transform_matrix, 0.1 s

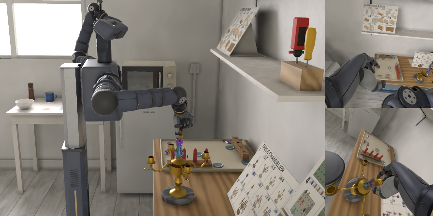R 370 -320 305, -1 -2 -100, 42 91 -2, 18, tips 16 23 124, 15 68 125, 6 44 70, -10 41 62, -22 41 56. L 118 381 686, 17 -62 -77, -97 -26 -1, 27, tips 15 -18 124, 15 -76 125, 6 -44 74, -10 -40 66, -21 -39 59. Base. Camera 109 -1798 829, 12 96 -26, 99 -12 1
right matrix: -0.907 0.421 -0.013 0.370 0.421 0.907 -0.017 -0.320 0.004 -0.021 -1.000 0.305; gripper: 0.018; thumb: 0.016 0.023 0.124; index: 0.015 0.068 0.125; middle: 0.006 0.044 0.070; ring: -0.010 0.041 0.062; little: -0.022 0.041 0.056
left matrix: 0.192 -0.966 0.175 0.118 -0.742 -0.260 -0.618 0.381 0.642 -0.011 -0.767 0.686; gripper: 0.027; thumb: 0.015 -0.018 0.124; index: 0.015 -0.076 0.125; middle: 0.006 -0.044 0.074; ring: -0.010 -0.040 0.066; little: -0.021 -0.039 0.059
base: 0.000 0.000 0.000

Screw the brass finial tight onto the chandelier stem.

right matrix: -0.907 0.422 -0.014 0.372 0.422 0.906 -0.018 -0.320 0.005 -0.022 -1.000 0.305; gripper: 0.014; thumb: 0.000 0.027 0.124; index: 0.029 0.064 0.125; ring: -0.010 0.041 0.063; little: -0.021 0.041 0.056
left matrix: 0.193 -0.966 0.174 0.120 -0.742 -0.260 -0.618 0.381 0.642 -0.010 -0.767 0.686; index: 0.015 -0.075 0.125; ring: -0.010 -0.040 0.065; little: -0.021 -0.040 0.059
